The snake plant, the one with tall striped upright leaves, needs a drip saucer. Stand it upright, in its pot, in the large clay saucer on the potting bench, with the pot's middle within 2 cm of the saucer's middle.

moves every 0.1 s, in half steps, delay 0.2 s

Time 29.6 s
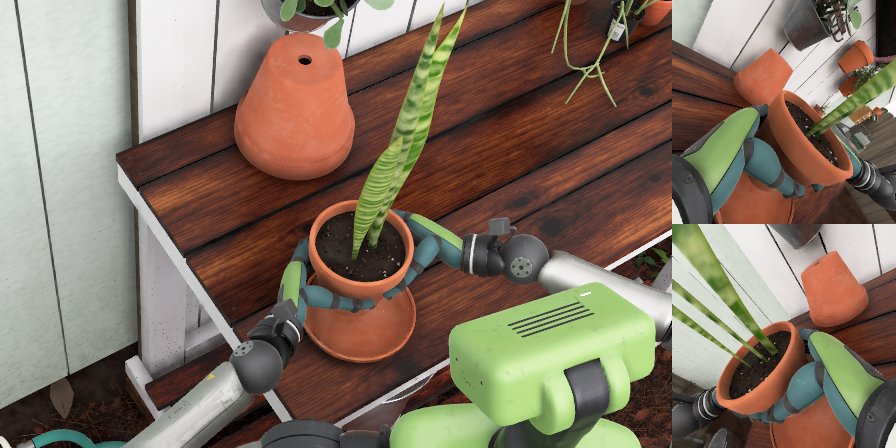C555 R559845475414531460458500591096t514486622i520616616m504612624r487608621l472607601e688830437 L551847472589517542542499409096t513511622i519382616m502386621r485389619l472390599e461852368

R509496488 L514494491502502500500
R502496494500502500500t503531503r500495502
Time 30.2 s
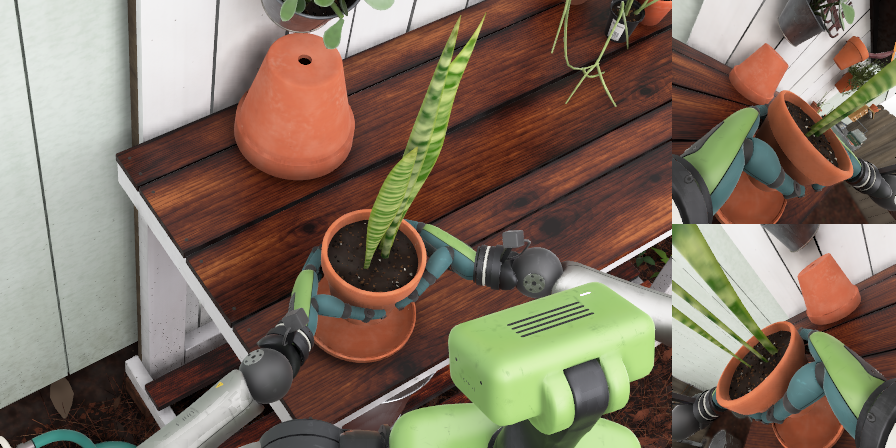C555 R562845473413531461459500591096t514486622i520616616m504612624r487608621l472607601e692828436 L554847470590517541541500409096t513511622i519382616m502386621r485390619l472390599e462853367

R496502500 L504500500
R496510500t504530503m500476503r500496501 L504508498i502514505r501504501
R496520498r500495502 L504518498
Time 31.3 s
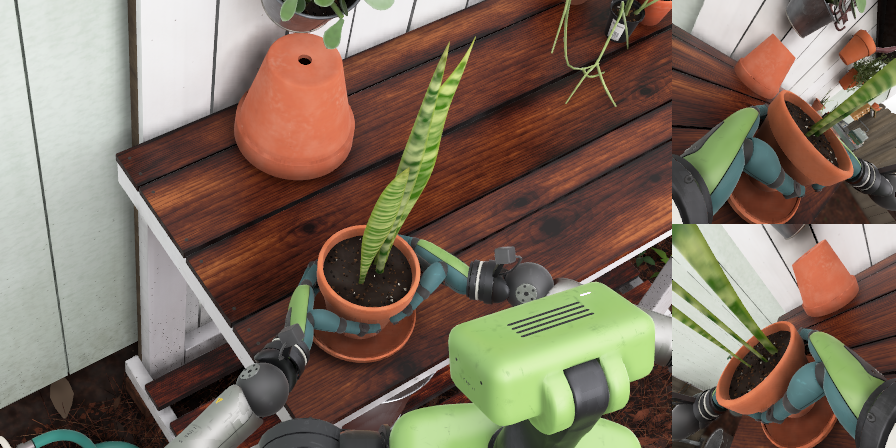C555 R562856473413531461459500591096t514486622i520616616m504612624r487608621l472607601e689838432 L553858469590517540541499409096t513511622i519382616m502386621r486390619l472390599e467858362

hold
hold
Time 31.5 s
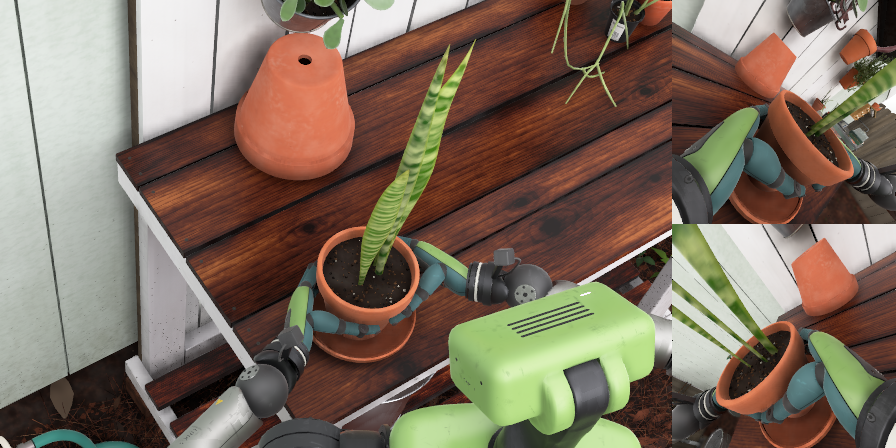C555 R562857473413531461459500591096t515486622i521616616m504612624r487607621l472607601e689838432 L553859469590516540541500409096t514511622i519382616m502386621r486390619l472390599e467858361

Rt501520504i500491504m499483503r500498501 L506504500t503476503i501509503m501511502r500502501
Rt500506501i500497501m500495501r500499500 Lt501493502i500503501m500503501r500501500
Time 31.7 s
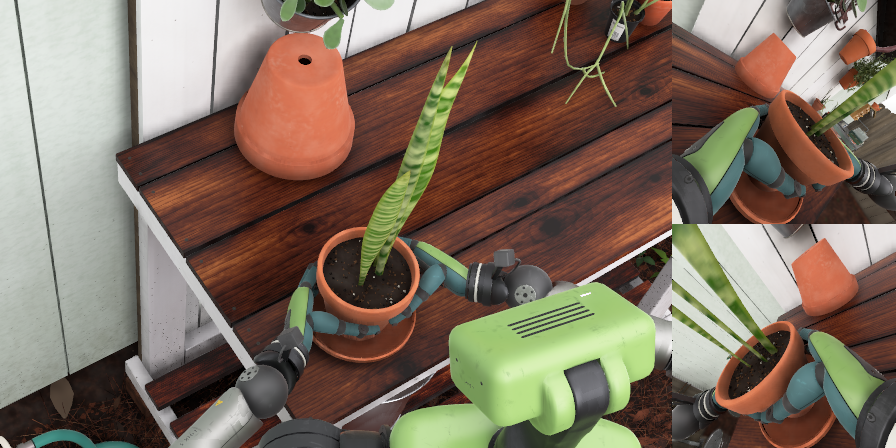C555 R562857473413531461459500591096t515486622i521616616m504612624r487607621l472607601e689838432 L553859469590516541541500409096t514511622i519382616m502386621r486390620l472390599e467858361

Rt500499500i500501500m500501500r500501500l500501500 Lt500501500i500499500m500499500r500499499
Rt501499500i500502499m500502499r500502499l500502499 Lt500501499i500498499m500498499r500498499l500498499
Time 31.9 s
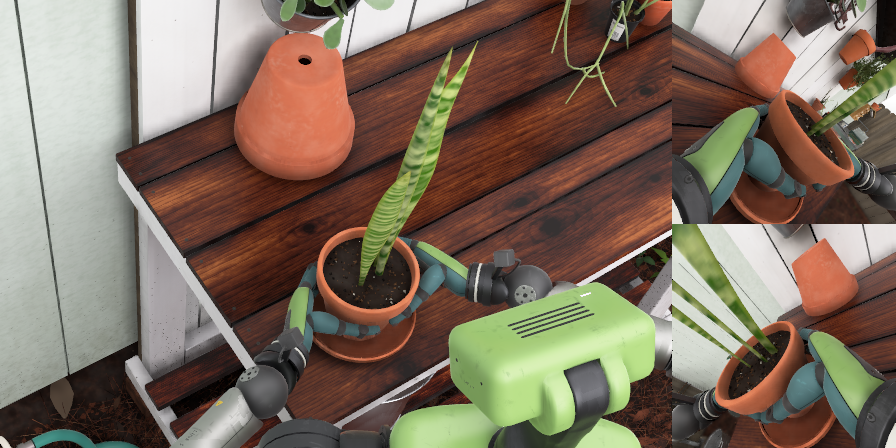C555 R562857473413531461459500591096t514484621i521616616m504612624r487607621l472607601e689838432 L553859469590516541541501409096t514512622i520382615m503386621r486390620l472390599e468858361

Rt501499499i500502498m500502498r500503499l500503498 Lt501501499i500498498m500498498r500498499l500497498
Rt501499499i500503497m500502498r500503498l500504497 Lt501501499i500498498m500498498r500497498l500497497
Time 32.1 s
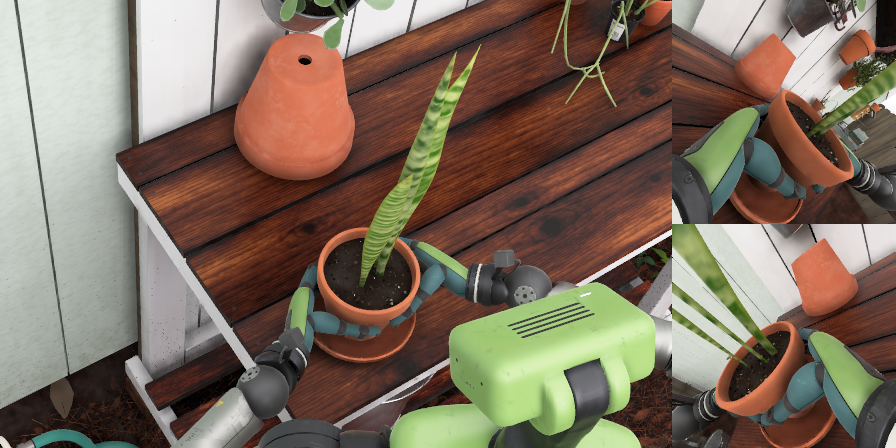C555 R561857473413531461459500591096t514481620i521618616m504613624r487608621l472607601e689838432 L554859469590516541541501409096t513514621i519381615m502384621r486389619l472390598e468858361

Rt501496497i500508494m500507495r500508495l500507494 Lt501505497i500493494m500494495r500492494l500493494
Rt502487491i500509494m500510492r501514490l499512489 Lt503515492i501492494m501489492r501490493l499488488
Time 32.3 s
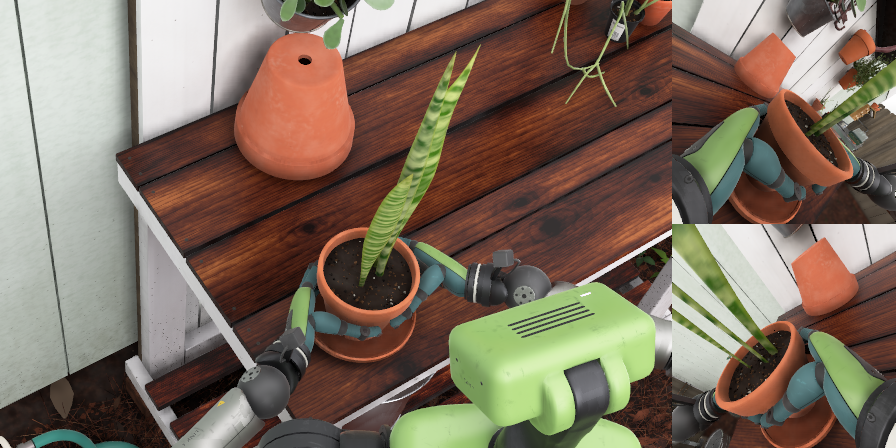C555 R561857473413531461459500591096t514481620i521619614m504614622r487610620l472609599e689838432 L554859469590516541541500409096t514515621i519379614m502383619r486387618l472388597e468859361

Rt506483485i500507495m500509492 Lt501516491i501493495m501491493r501491494
Rt499491492i500504497m500508493r501508494 Lt500512492r501491494l499495494
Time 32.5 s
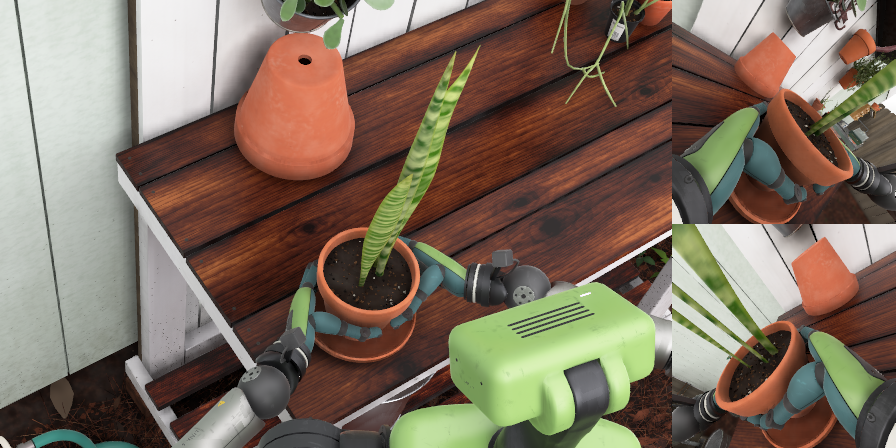C555 R561857473413531461459500591096t515475617i521625610m504620618r487617615l472614595e689838432 L554859469590516541541500409096t515521618i520374609m503378615r486381613l471382591e468859361

Rt498498497r500506495l499504495 Lt499504496l500499499
Rm500502498 Lt500502497i501501501
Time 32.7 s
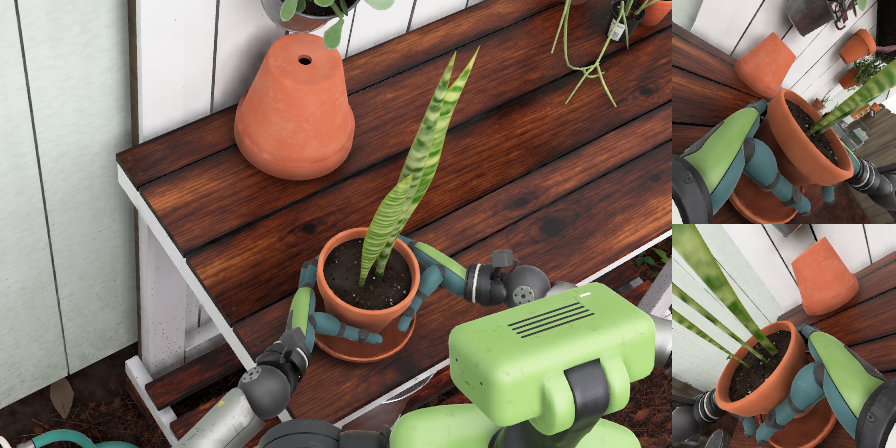C555 R561857473413531461459500591096t518465608i521628608m504625613r488624610l471620590e689838432 L554859469590516541541500409096t515531612i520371607m503373611r487376610l470377586e468859361

R504500500t499498498i500501500m500503497r500505495l499504495 L496500498t500504496i501499500m501497497r500496496l499498498
R510498505m500503497l499504496 L490498495t500504496
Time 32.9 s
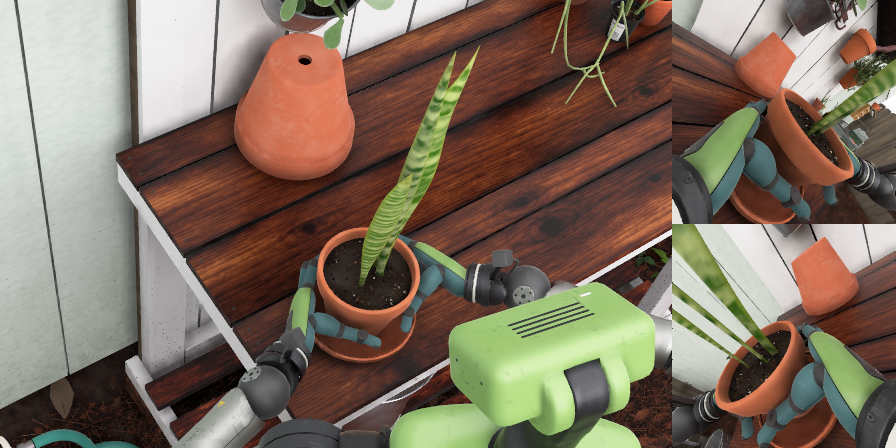C555 R561857473413531461459500591096t515466609i521629607m504628611r487627608l471620589e689838432 L554859469590516541541500409096t515532610i521371607m503373611r487372608l470377586e468859361

R518496507 L482496491i500499499
R527496511t500499499l499503496 L475494489l500499499
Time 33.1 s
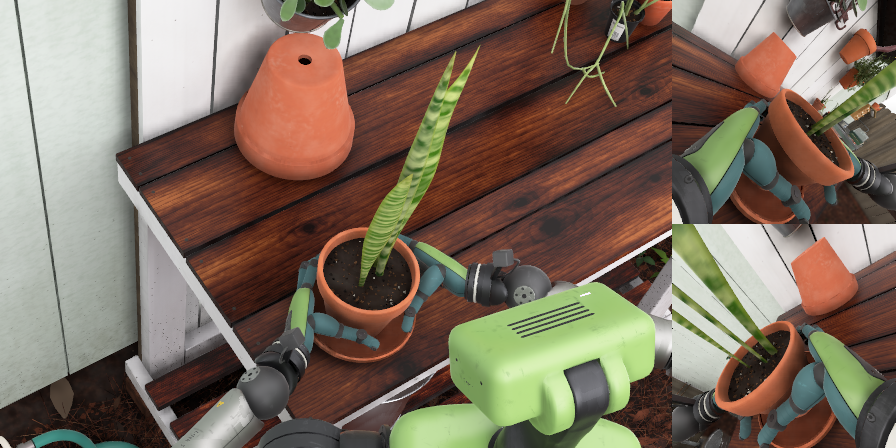C555 R562857473413531461459500591096t515465607i521630607m504630609r488630605l470622587e690838432 L553859469590517541541500409096t515535607i521370607m504371609r487370605l469376584e467858361

R535492516 L467492484
R545486522 L453486480
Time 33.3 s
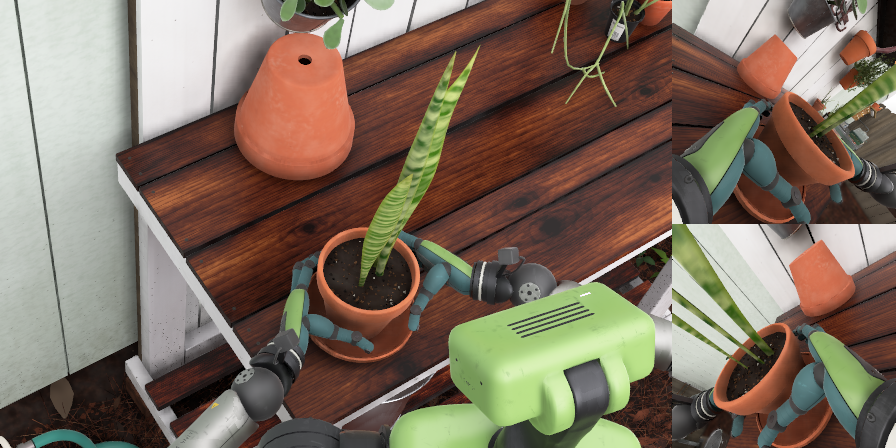C555 R565856474413531461459500591096t515464607i521630607m504631608r488630604l470624585e691839430 L550859468590517541541500409096t515536606i521370607m504370608r487369604l469375584e466856358

R555476525 L443478475
R559464527 L441464473
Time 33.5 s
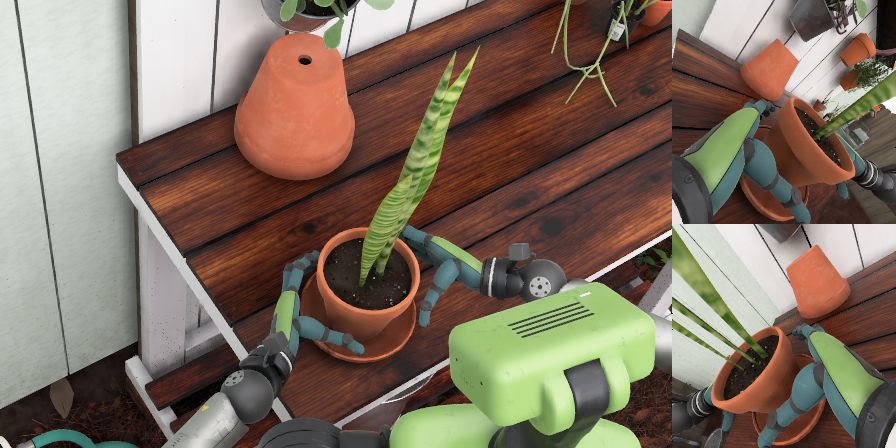C555 R570855477413531461459500591096t515464606i521630607m504631608r488630604l469625583e693840427 L545857465590517541541500409096t515536606i521370607m504370608r487369604l469375583e463851355

R557454527 L445456475
R549456523 L453458480
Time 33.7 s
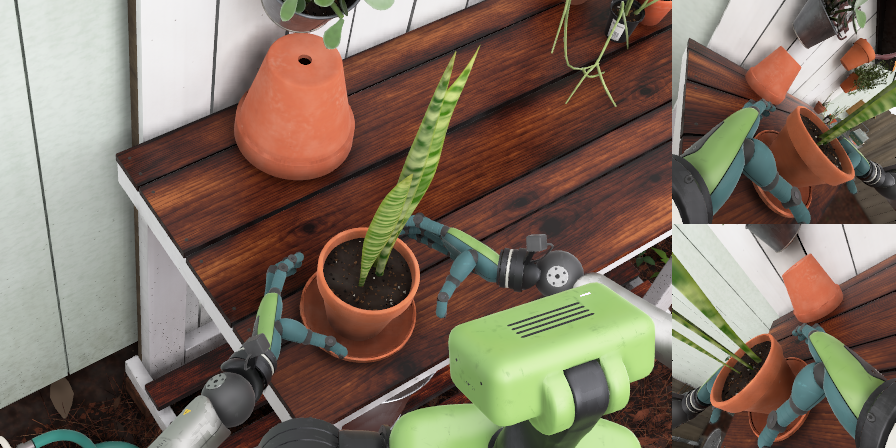C555 R576851479413531461459500591096t515464606i521630607m504631608r488630604l469625583e696839425 L538853462590517541541500409096t515536606i521370607m504370608r487369604l469375583e459844350

R537464516e518478495 L465464482
R527474511 L475474487500500500500
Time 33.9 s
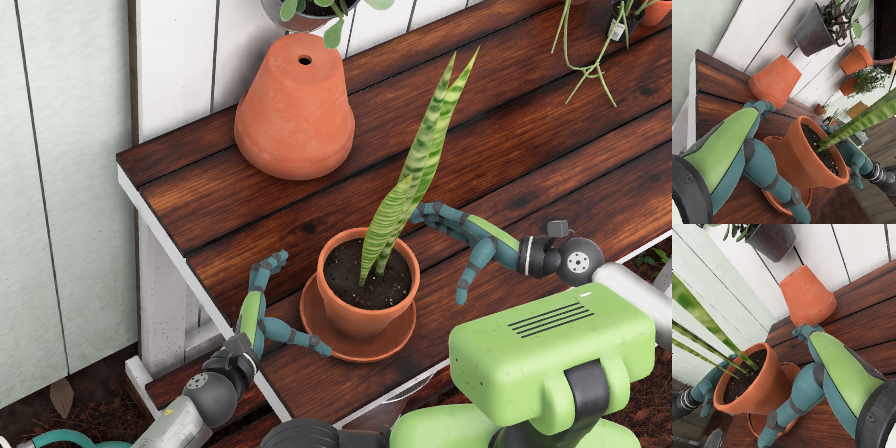C555 R582846482413531461459500591096t515464606i521630607m504631608r488630604l469625583e699837424 L533849460590517541541500409096t515536606i521370607m504370608r487369604l469375583e456837346

R518482507 L482484493
R508492504 L490492497
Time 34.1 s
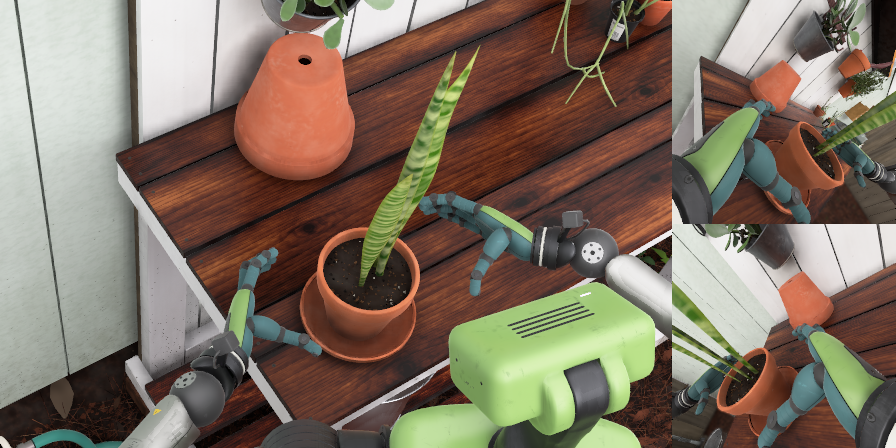C555 R585843483413531461459500591096t515464606i521630607m504631608r488630604l469625583e701835424 L530846458590517541541500409096t515536606i521370607m504370608r487369604l469375583e454832344

hold
hold
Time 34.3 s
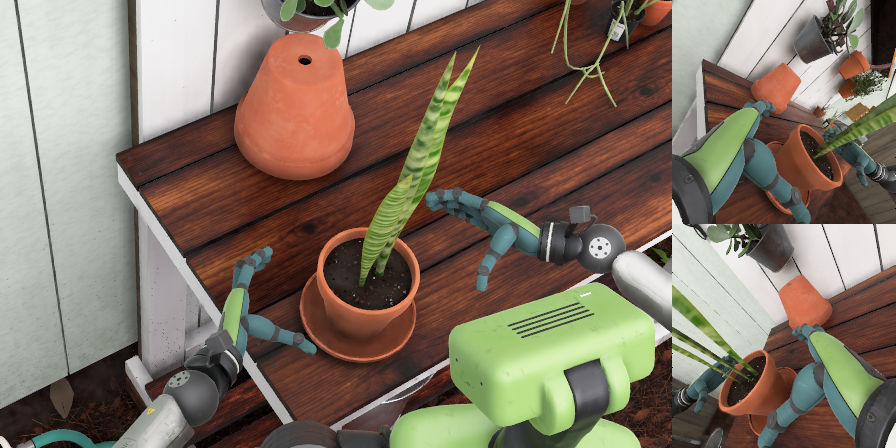C555 R586842484413531461459500591096t515464606i521630607m504631608r488630604l469625583e701834424 L529845458590517541541500409096t515536606i521370607m504370608r487369604l469375583e454830343

hold
hold
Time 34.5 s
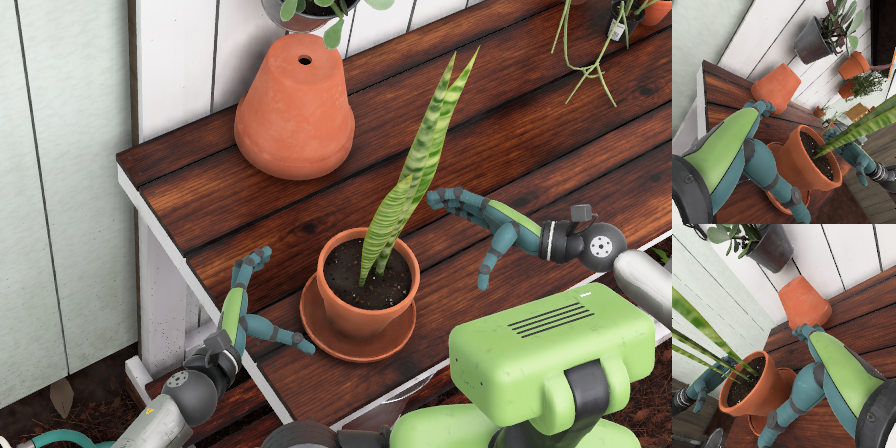C555 R586842484413531461459500591096t515464606i521630607m504631608r488630604l469625583e701834424 L529844458590517541541500409096t515536606i521370607m504370608r487369604l469375583e454831343

hold
hold
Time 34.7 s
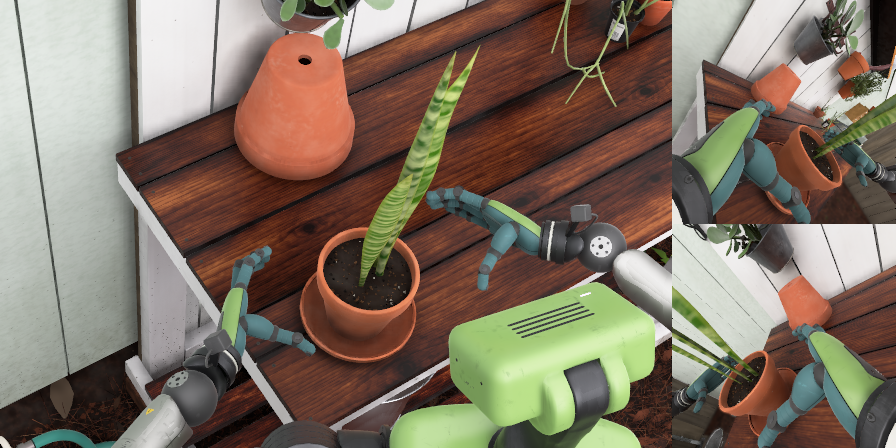C555 R586842484413531461459500591096t515464606i521630607m504631608r488630604l469625583e701834424 L529844458590517541541500409096t515536606i521370607m504370608r487369604l469375583e454831343

hold
hold
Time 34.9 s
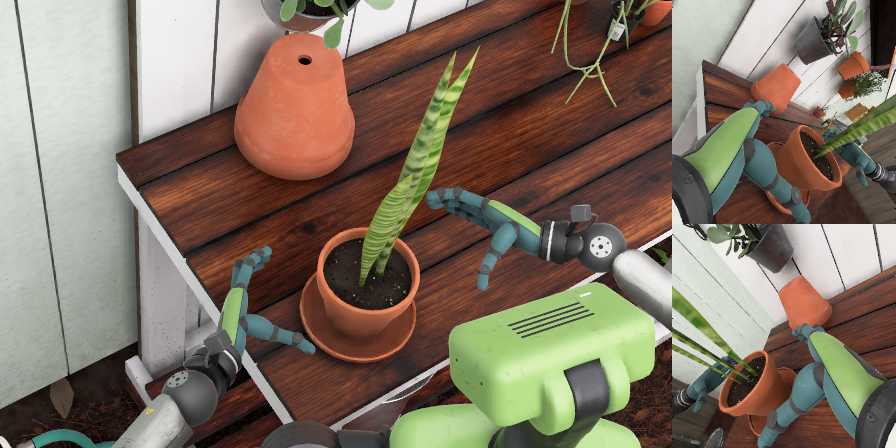C555 R586842484413531461459500591096t515464606i521630607m504631608r488630604l469625583e701834424 L529844458590517541541500409096t515536606i521370607m504370608r487369604l469375583e454831343

hold
hold
